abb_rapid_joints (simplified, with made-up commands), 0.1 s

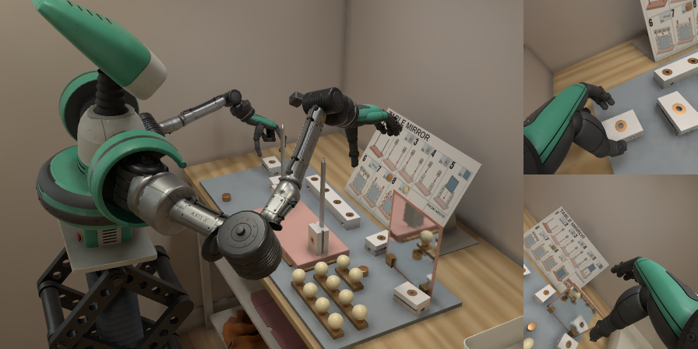R joints 80 70 -47 113 71 -67 19, 546 -268 416, 34 0 -94, 89 33 32, 96, tips 15 -12 123, 21 106 124, 4 106 125, -13 107 122, -28 104 102. L joints 38 38 -5 63 64 -67 -13, 605 393 87, -2 -37 -93, -100 6 0, 64, tips 15 -7 124, 24 -86 126, 6 -86 125, -10 -40 66, -22 -39 59. Torso joints 265. Base. Camera -158 -1273 1026, 35 80 -49, 91 -41 -2
T_ROB_R: MoveAbsJ [79.7,70.4,-46.7,112.9,71.4,-67.3,18.9], v10, fine, tool0;
T_ROB_R: g_MoveTo 96.0;
T_ROB_R: Set_thumb [15.0,-12.1,123.0];
T_ROB_R: Set_index [21.1,105.7,124.2];
T_ROB_R: Set_middle [4.0,106.4,125.3];
T_ROB_R: Set_ring [-12.5,106.7,121.6];
T_ROB_R: Set_little [-28.1,104.4,102.2];
T_ROB_L: MoveAbsJ [38.1,37.6,-4.9,63.2,63.6,-66.8,-13.0], v10, fine, tool0;
T_ROB_L: g_MoveTo 64.4;
T_ROB_L: Set_thumb [14.8,-7.0,124.4];
T_ROB_L: Set_index [23.7,-86.4,125.5];
T_ROB_L: Set_middle [6.3,-86.5,125.3];
T_ROB_L: Set_ring [-9.7,-40.1,66.0];
T_ROB_L: Set_little [-21.7,-39.5,59.3];
Set_torso [265.3];
Set_base [0.0,0.0,0.0];

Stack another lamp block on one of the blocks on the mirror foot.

T_ROB_R: Set_thumb [14.9,-12.0,123.1];
T_ROB_R: Set_index [21.1,105.6,124.2];
T_ROB_R: Set_middle [3.9,106.3,125.3];
T_ROB_R: Set_ring [-12.6,106.7,121.6];
T_ROB_R: Set_little [-28.2,104.3,102.2];
T_ROB_L: MoveAbsJ [38.0,37.4,-5.0,62.9,63.6,-66.4,-13.3], v20, fine, tool0;
T_ROB_L: g_MoveTo 64.6;
T_ROB_L: Set_thumb [14.8,-7.1,124.4];
T_ROB_L: Set_index [23.7,-85.8,125.5];
T_ROB_L: Set_middle [5.8,-85.8,125.4];
T_ROB_L: Set_ring [-9.7,-40.1,65.4];
T_ROB_L: Set_little [-21.6,-39.5,59.4];
Set_base [0.0,0.2,0.0];
